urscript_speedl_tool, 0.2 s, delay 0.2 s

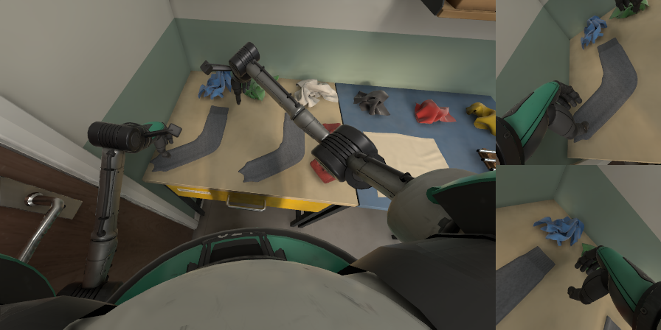R -34 442 536, 0 100 0, -12 0 99, 41, tips 15 19 124, 21 75 125, 4 75 125, -13 76 122, -28 77 109. L -255 455 303, 1 100 0, 19 0 -98, 41, tips 15 -19 124, 21 -75 125, 4 -75 125, -13 -76 122, -28 -78 109. Base. Head -8 57. Camera 1320, 1 88 47, 100 -1 0

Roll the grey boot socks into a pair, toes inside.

speedl(in_tool([0.099, 0.022, 0.055, 0.03, -0.01, -0.07]), a=5) # right
rq_move(144) # right
set_thumb([0.000, 0.000, 0.000]) # right
set_index([0.000, 0.000, 0.000]) # right
set_middle([0.000, 0.000, 0.000]) # right
set_ring([0.000, 0.000, 0.000]) # right
set_little([0.000, 0.000, 0.000]) # right
speedl(in_tool([-0.019, -0.011, 0.039, 0.00, 0.00, 0.00]), a=5) # left
rq_move(145) # left
set_thumb([0.000, 0.000, 0.000]) # left
set_index([0.000, 0.000, 0.000]) # left
set_middle([0.000, 0.000, 0.000]) # left
set_ring([0.000, 0.000, 0.000]) # left
set_little([0.000, 0.000, 0.000]) # left
set_base([0.000, 0.000, 0.00])
set_head([0.00, 0.00])
